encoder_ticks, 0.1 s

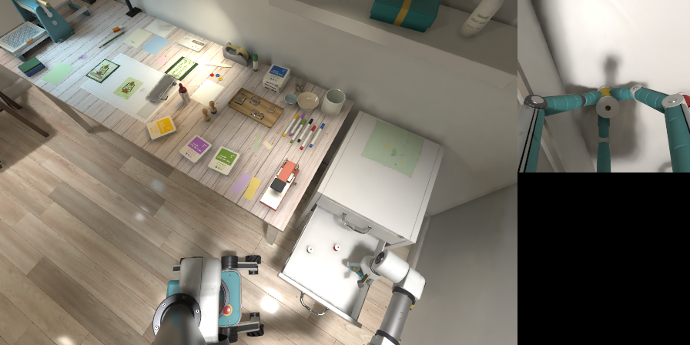R joints 84 4 -81 55 -114 82 128, 664 93 31, 0 0 -100, -21 98 0, 11, tips 0 -7 199, 12 7 199, -12 7 199. Torso joints 141. Base. Camera 245 57 1139, 1 42 -91, 100 -3 -1
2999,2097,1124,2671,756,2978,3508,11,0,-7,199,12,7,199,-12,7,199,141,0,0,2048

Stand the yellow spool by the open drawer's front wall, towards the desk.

3007,2103,1127,2685,760,2989,3514,0,0,4,194,-5,-2,192,5,-3,192,141,0,0,2048
